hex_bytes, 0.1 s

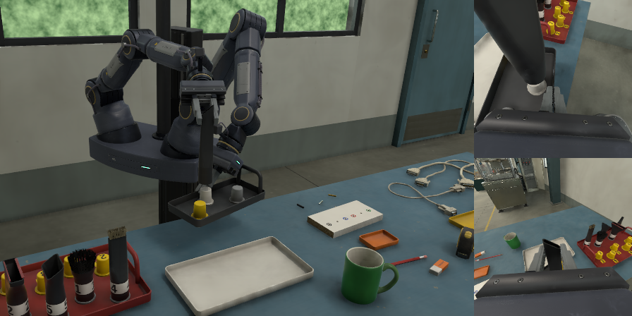R -53 338 1086, 19 41 -89, -98 1 -21, 29. L -63 545 1119, -48 73 -49, -71 1 70, 2. Camera 647, 2 37 93, 100 -5 0

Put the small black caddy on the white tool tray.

7CE7FA81E8067F080FFFF7FB80480080D8077F9FFF
